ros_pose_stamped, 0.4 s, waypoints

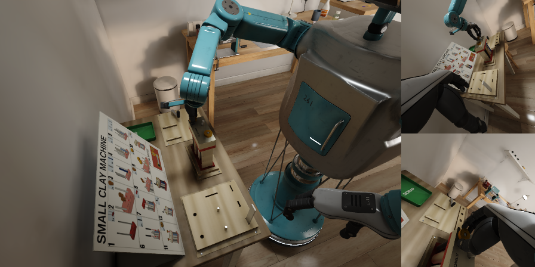R 514 -171 195, 0 -1 -100, -31 -95 1, 22, tips 15 27 124, 24 64 126, 6 64 125. L 400 281 253, 1 0 -100, -69 72 0, 84, tips 15 3 124, 21 -96 125, 4 -96 125. Base. Camera 658 340 667, -22 -65 -72, -94 35 -3
right_pose: {position: {x: 0.5141, y: -0.1705, z: 0.1953}, orientation: {x: 0.987, y: -0.158, z: 0.002, w: 0.004}}
right_gripper: {position: 0.0223}
right_thumb: {thumb_x: 0.0154, thumb_y: 0.0269, thumb_z: 0.1241}
right_index: {index_x: 0.0242, index_y: 0.0640, index_z: 0.1256}
right_middle: {middle_x: 0.0064, middle_y: 0.0644, middle_z: 0.1253}
left_pose: {position: {x: 0.4000, y: 0.2807, z: 0.2525}, orientation: {x: -0.372, y: 0.928, z: -0.001, w: 0.003}}
left_gripper: {position: 0.0841}
left_thumb: {thumb_x: 0.0147, thumb_y: 0.0030, thumb_z: 0.1240}
left_index: {index_x: 0.0214, index_y: -0.0962, index_z: 0.1255}
left_middle: {middle_x: 0.0040, middle_y: -0.0961, middle_z: 0.1249}
base: {forward: 0.0000, left: 0.0000, turn_left: 0.000}

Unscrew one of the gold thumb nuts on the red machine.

right_pose: {position: {x: 0.5143, y: -0.1709, z: 0.1952}, orientation: {x: 0.970, y: 0.242, z: -0.001, w: 0.003}}
right_gripper: {position: 0.0051}
right_thumb: {thumb_x: 0.0163, thumb_y: 0.0405, thumb_z: 0.1202}
right_index: {index_x: 0.0223, index_y: 0.0543, index_z: 0.1225}
right_middle: {middle_x: 0.0058, middle_y: 0.0572, middle_z: 0.1228}
left_pose: {position: {x: 0.3998, y: 0.2807, z: 0.2526}, orientation: {x: -0.372, y: 0.928, z: -0.001, w: 0.003}}
left_gripper: {position: 0.0847}
left_thumb: {thumb_x: 0.0148, thumb_y: 0.0030, thumb_z: 0.1240}
left_index: {index_x: 0.0214, index_y: -0.0960, index_z: 0.1255}
left_middle: {middle_x: 0.0040, middle_y: -0.0963, middle_z: 0.1249}
base: {forward: -0.0001, left: 0.0001, turn_left: 0.000}
